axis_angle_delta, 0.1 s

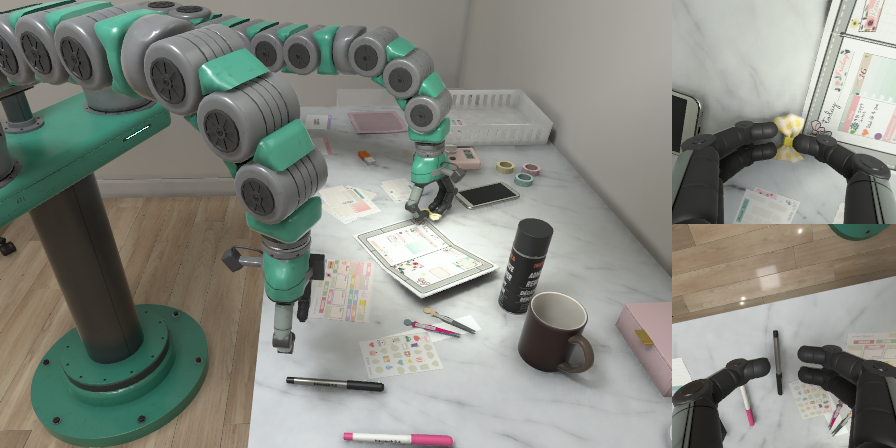R 809 -313 844, 0 0 -100, -29 96 0, 26, tips 0 -22 130, 12 21 131, -12 21 130. L 895 174 755, 14 -1 -99, -50 -86 -6, 14, tips 0 17 129, 12 -14 131, -12 -14 131. Camera 1047 -738 1364, -31 76 -58, 92 38 1

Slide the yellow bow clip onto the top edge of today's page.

right position: 0.0 0.0 0.0; thumb: 0.0 -0.1 0.0; index: 0.0 0.0 0.0; middle: 0.0 0.0 0.0
left position: 0.0 0.0 0.0; gripper: 1.7; thumb: 0.0 0.2 0.0; index: 0.0 -0.2 0.0; middle: 0.0 -0.2 0.0
